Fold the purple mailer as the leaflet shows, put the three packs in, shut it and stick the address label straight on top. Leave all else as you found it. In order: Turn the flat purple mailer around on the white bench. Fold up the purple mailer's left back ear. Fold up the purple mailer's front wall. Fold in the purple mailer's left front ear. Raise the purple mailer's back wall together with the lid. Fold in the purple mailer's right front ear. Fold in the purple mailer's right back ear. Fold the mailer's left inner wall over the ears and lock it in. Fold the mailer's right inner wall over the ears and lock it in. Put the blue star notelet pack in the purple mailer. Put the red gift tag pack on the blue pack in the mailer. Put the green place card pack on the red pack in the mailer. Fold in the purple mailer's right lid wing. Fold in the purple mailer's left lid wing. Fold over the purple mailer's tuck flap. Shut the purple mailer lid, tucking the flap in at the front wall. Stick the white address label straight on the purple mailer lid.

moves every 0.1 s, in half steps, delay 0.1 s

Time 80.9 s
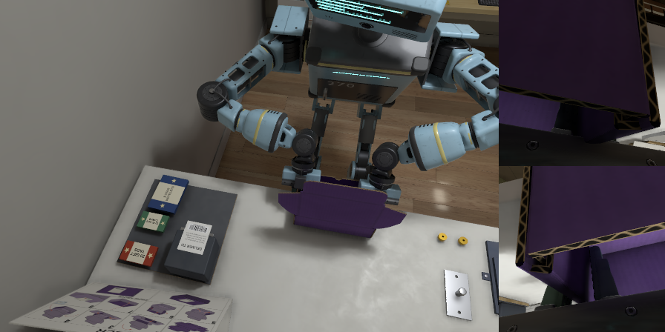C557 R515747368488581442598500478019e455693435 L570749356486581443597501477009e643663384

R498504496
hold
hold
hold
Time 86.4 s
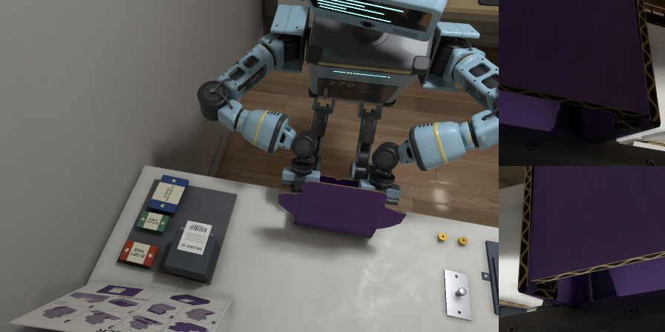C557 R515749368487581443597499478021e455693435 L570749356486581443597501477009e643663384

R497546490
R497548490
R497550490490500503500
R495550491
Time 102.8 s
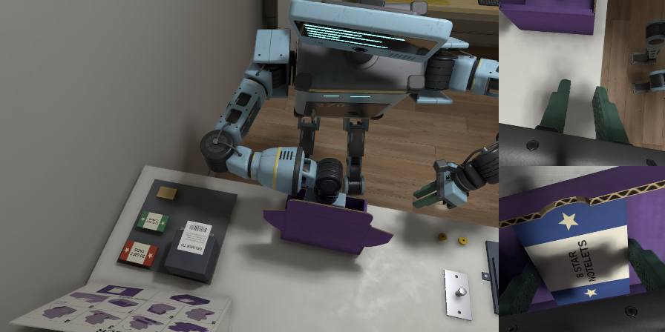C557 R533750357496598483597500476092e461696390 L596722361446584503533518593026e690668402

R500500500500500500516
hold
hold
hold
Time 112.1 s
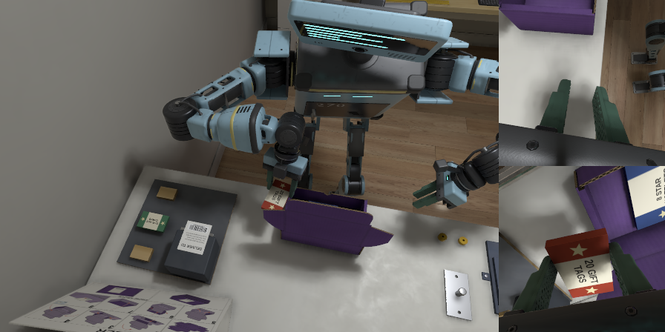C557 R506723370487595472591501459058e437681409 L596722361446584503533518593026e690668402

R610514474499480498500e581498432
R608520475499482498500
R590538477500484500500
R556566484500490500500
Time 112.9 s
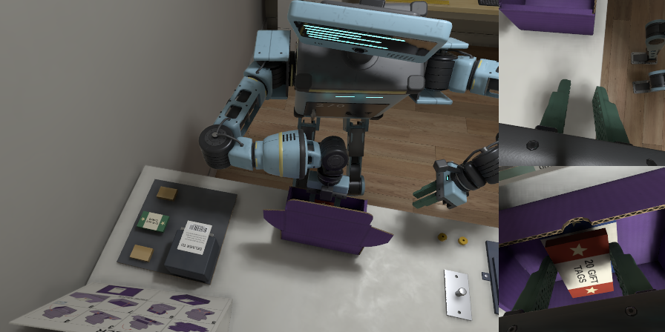C557 R534741363492595470597500475058e462689389 L596722361446584503533518593026e690669402

R500526500
hold
hold
hold
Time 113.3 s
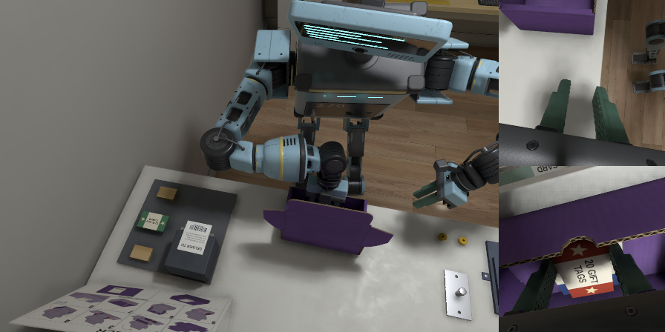C557 R534746363492595470597500475058e462692389 L596722361446584503533518593026e690669402

hold
R500500500498500501516
hold
hold
hold
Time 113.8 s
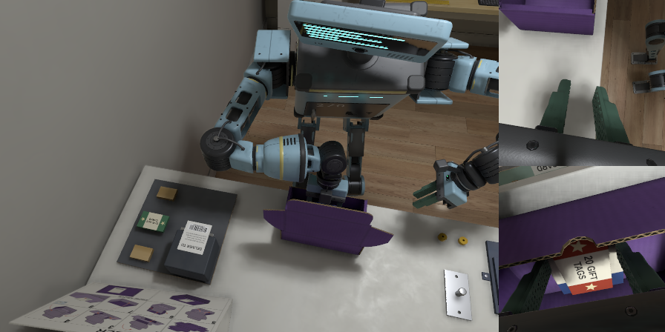C557 R534746362492595470597500475074e462692389 L596722361446584503533518593026e690669402

R500498500
R500488500
R500472500
R498448505
R493426509
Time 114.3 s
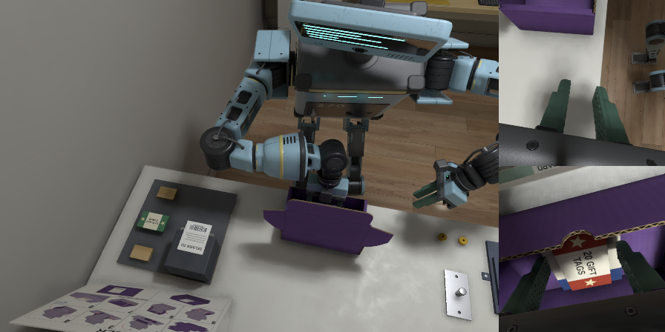C557 R534743363492595470597500475074e462691389 L596722361446584503533518593026e690669402

R469424516502508499500
R439436520502518499496
R415456523501524497500e432472546
R401474522501528497500
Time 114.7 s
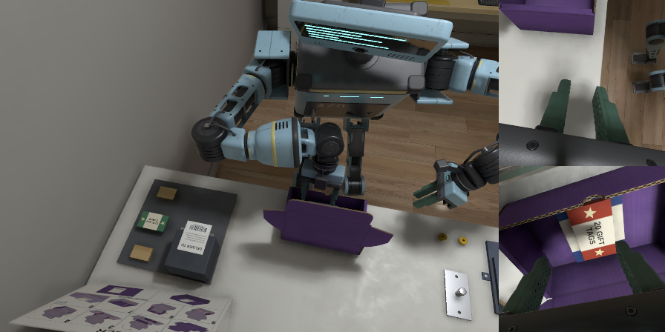C557 R527728366491595471595500469070e456683392 L596722361446584503533518593026e690669402

R393486522502532499500
R391490523504532499500
R394486520503532497500
R394488518501534497500
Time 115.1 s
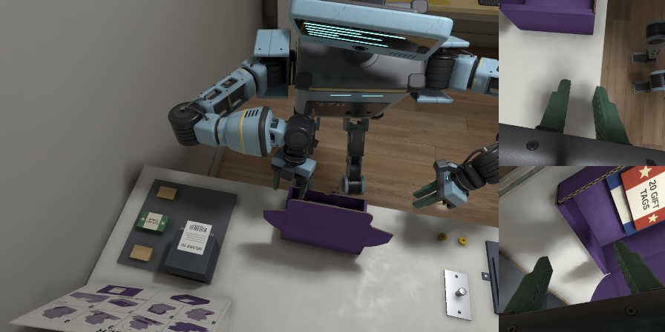C557 R506723371487596474586498449070e439681406 L596722361446584503533518593026e690668402

R395492509502534499500
R398494501504536499500
R404496493504536499500
R407498485501536497500
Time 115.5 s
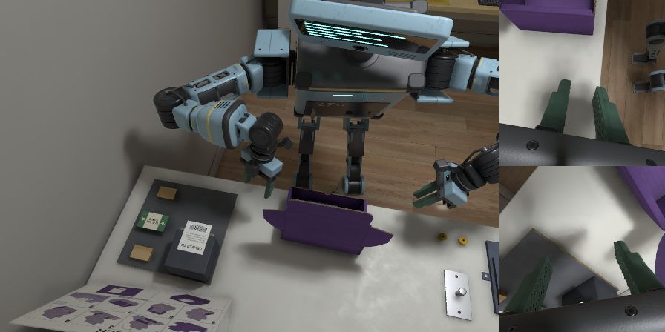C557 R483721373483596480570497429070e427683423 L596722361446584503533518593026e690668402

R408498483501538497500
R410498482501538497500
R412500481502536499500e488496530 Le501500502
R410500482502536499500
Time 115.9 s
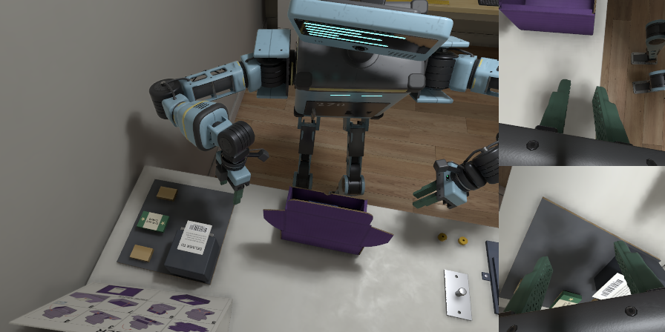C557 R463721370481597486548497412070e422684433 L596722361446584503533518593026e690668402

R412498481501536497500
R410500482501538497500
R410502480501538497500
R412500481501536497500
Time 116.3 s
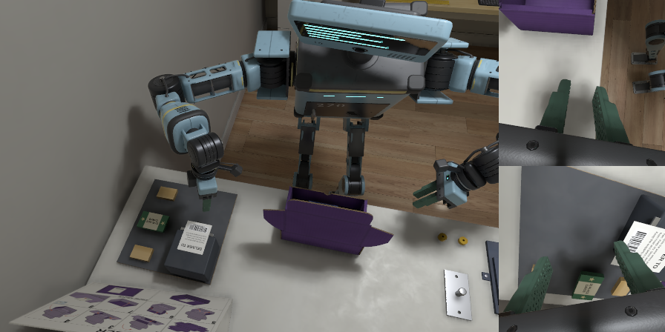C557 R444721367480598493522498403070e421684437 L596722361446584503533518593026e690668402

R412500481501536497500
R412500481502536499500
R410504482502536499500
R410510482501534497500
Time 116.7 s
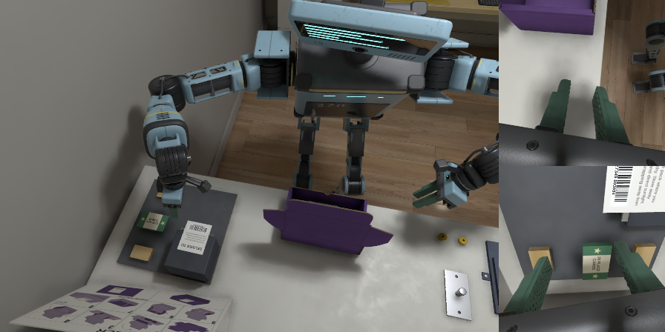C557 R425721363481598500495499400070e421684437 L596722361446584503533518593026e690668402

R416532486500526500500e504500488
R424552490500514500500
R445552495500506500500
R469538497
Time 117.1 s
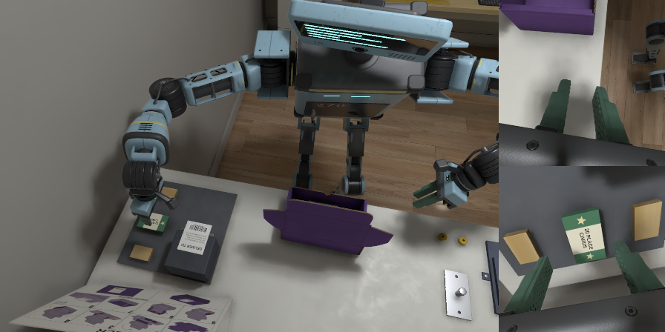C557 R407727360483599504476500403070e422685434 L596722361446584503533518593026e690668402

R487518499
hold
R500500500
hold
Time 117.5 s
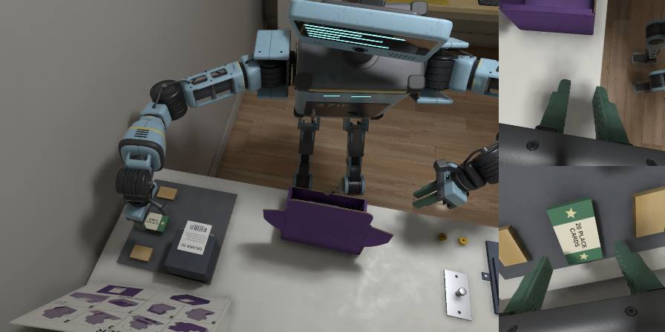C557 R402732360483599505475500403070e422686433 L596722361446584503533518593026e690668402

R500502500
R500514500
R501528502
R500540504500498500500
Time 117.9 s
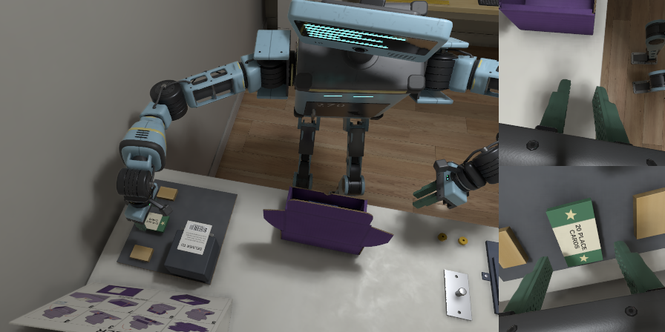C557 R402734360483598504475500403070e422687433 L596722361446584503533518593026e690668402

R500548504
R499544503
R500534500
R500520500
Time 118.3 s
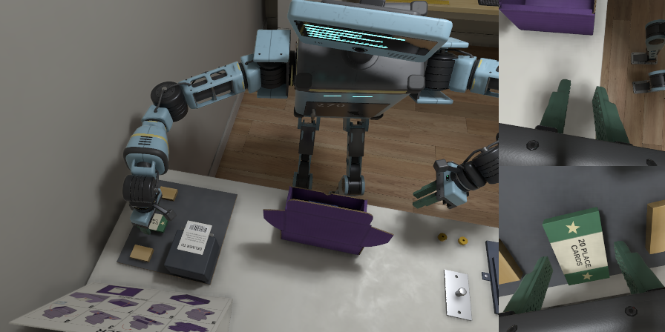C557 R402743361483598504476500403070e422689435 L596722361446584503533518593026e690668402

hold
hold
R500500500500500500496
hold
hold
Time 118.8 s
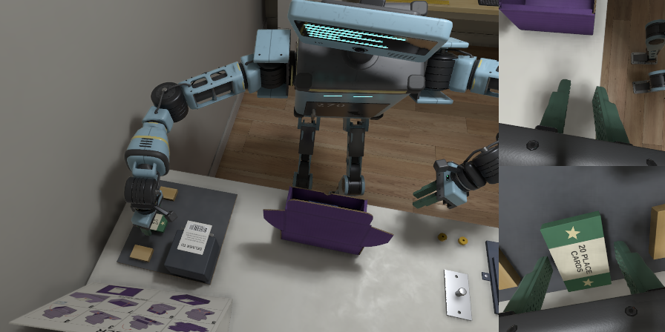C557 R402745361483598504476500403069e422690435 L596722361446584503533518593026e690668402

R500500500500500500496
hold
R500500500500500500496
hold
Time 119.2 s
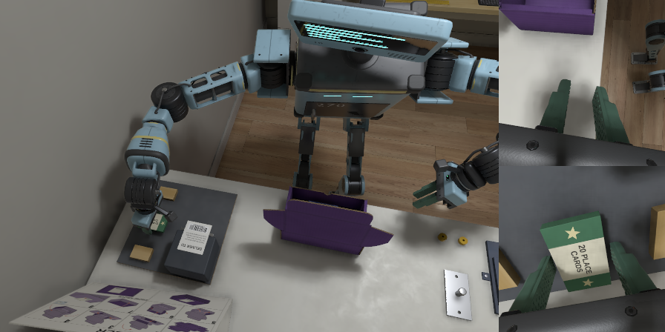C557 R402745360483598504476500403062e422690435 L596722361446584503533518593026e690668402

R500500500500500500496
hold
R500500500500500500496
hold
hold
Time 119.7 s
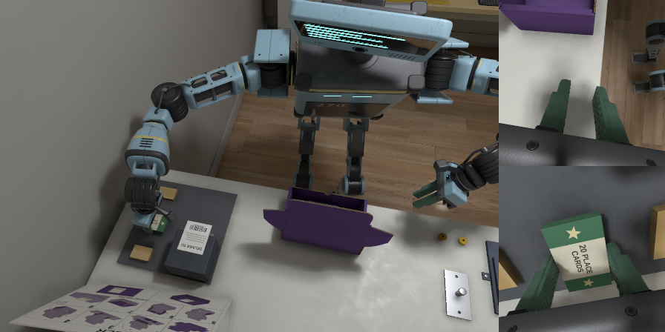C557 R402745360483598504476500403053e422690435 L596722361446584503533518593026e690668402

hold
R500500500500500500506
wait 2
R500484500
R500464500
R500438500
R503420501
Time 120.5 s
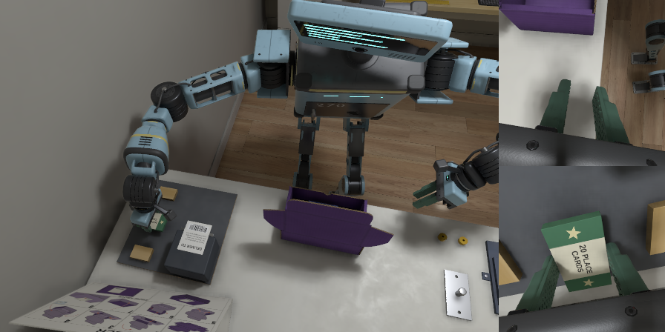C557 R402742361483598504476500403053e422689435 L596722361446584503533518593026e690668402

R518412504500492500500
R541418506501482502500
R564448511501472502500
R578482516502466499500
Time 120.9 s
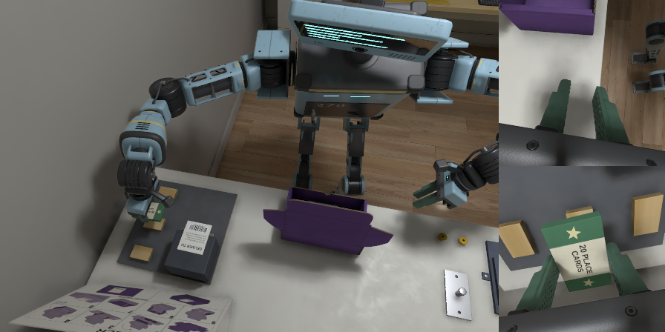C557 R407724361482598503482499402053e421685435 L596722361446584503533518593026e690668402

R585496516501462497500e492496520
R587500517499462498500e494496519
R587500517500462500500e496498512
R587500517502462499500e499496503
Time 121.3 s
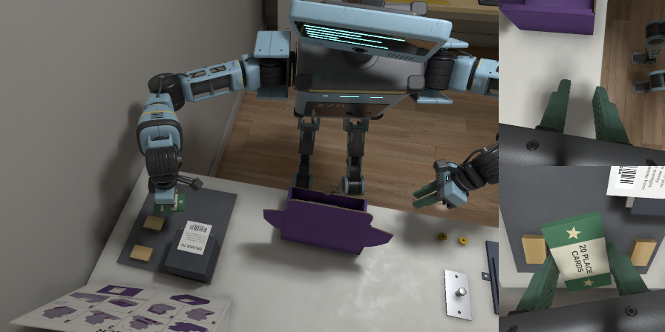C557 R424722365482598498509500400053e420684440 L596722361446584503533518593026e690668402

R587500515501462497500
R589500516501460497500
R587500517500462500500
R587498517500462500500
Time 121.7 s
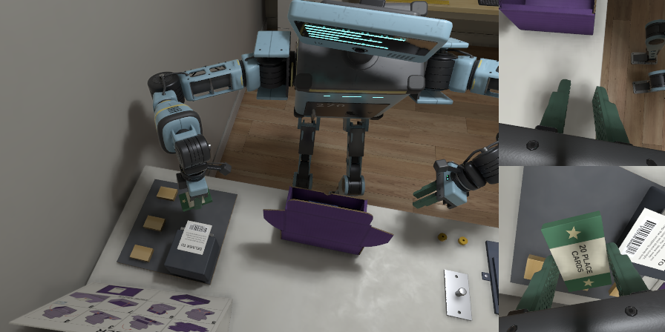C557 R443722368483598493537500407053e420684440 L596722361446584503533518593026e690668402

R587498517501462497500
R589498516501462497500
R587498517500462500500
R589500516500462500500
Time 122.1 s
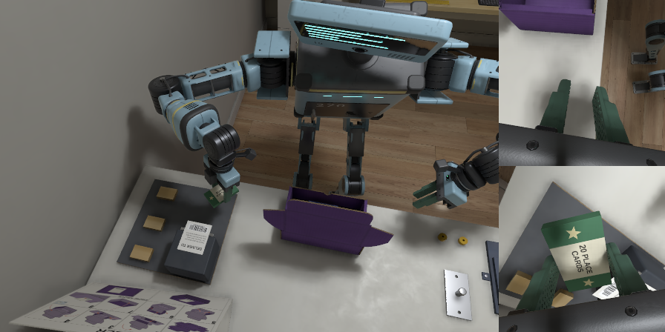C557 R462721371486598489562500421053e421684435 L596722361446584503533518593026e690668402

R594500512502462499500e521492452
R599502504502462499500e529486440
R606504493499466498500
R606506482499470498500
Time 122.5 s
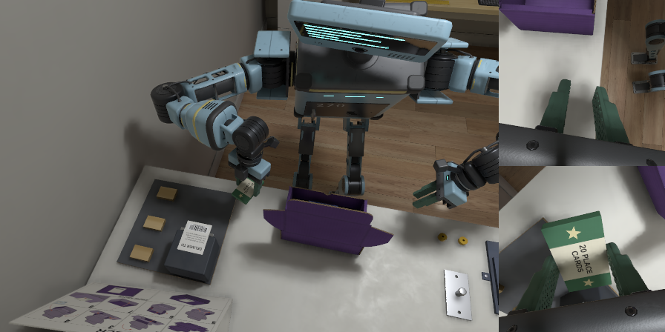C557 R482721374489598486582501442053e426682425 L596722361446584503533518593026e690668402

R607508473500476500500
R606510465500480500500
R608510462499480498500e575496421
R608510462499480498500e582494427
